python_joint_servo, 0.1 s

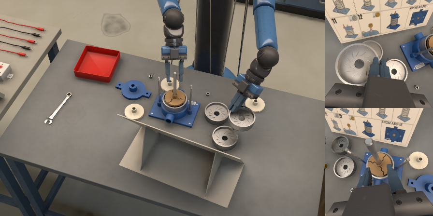R joints -31 -10 99 -9 -51 15, 465 -15 154, 60 22 -77, 34 -94 0, 38. L joints 16 -4 89 33 -60 -57, 513 227 127, 55 -34 -76, -51 -86 1, 5. Torso joints 845. Base. Camera 1539 324 1426, -57 -21 -79, -32 95 -1
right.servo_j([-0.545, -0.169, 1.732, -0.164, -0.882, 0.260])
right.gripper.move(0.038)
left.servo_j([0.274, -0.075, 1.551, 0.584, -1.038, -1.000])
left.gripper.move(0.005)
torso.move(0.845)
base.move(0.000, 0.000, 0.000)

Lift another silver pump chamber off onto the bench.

left.servo_j([0.367, -0.007, 1.371, 0.644, -0.989, -1.151])
left.gripper.move(0.000)
